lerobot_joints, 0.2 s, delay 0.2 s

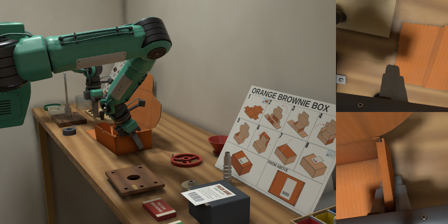R joints 98 8 -129 108 -127 59 -64, 539 6 24, 46 3 -89, 5 -100 0, 9. L joints 91 69 -110 113 -98 72 -134, 494 382 68, 0 0 -100, 2 -100 0, 0. Torso joints 717. Base. Camera -31 -1345 521, 45 86 -24, 88 -47 -3
{"right_j1.pos": 98.3, "right_j2.pos": 7.6, "right_j3.pos": -129.2, "right_j4.pos": 108.2, "right_j5.pos": -126.8, "right_j6.pos": 58.9, "right_j7.pos": -64.4, "right_grip.pos": 9, "left_j1.pos": 91.0, "left_j2.pos": 69.1, "left_j3.pos": -110.1, "left_j4.pos": 113.4, "left_j5.pos": -97.6, "left_j6.pos": 72.2, "left_j7.pos": -133.6, "left_grip.pos": 0, "t1.pos": 716.9, "forward.pos": 0.0, "left.pos": 0.0, "turn_left.pos": 0.0}

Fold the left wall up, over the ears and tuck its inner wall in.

{"right_j1.pos": 96.2, "right_j2.pos": 7.5, "right_j3.pos": -130.3, "right_j4.pos": 106.7, "right_j5.pos": -128.8, "right_j6.pos": 57.9, "right_j7.pos": -63.7, "right_grip.pos": 8, "left_j1.pos": 85.6, "left_j2.pos": 68.1, "left_j3.pos": -111.6, "left_j4.pos": 109.4, "left_j5.pos": -101.4, "left_j6.pos": 66.7, "left_j7.pos": -134.8, "left_grip.pos": 0, "t1.pos": 715.5, "forward.pos": 0.0, "left.pos": 0.0, "turn_left.pos": 0.0}
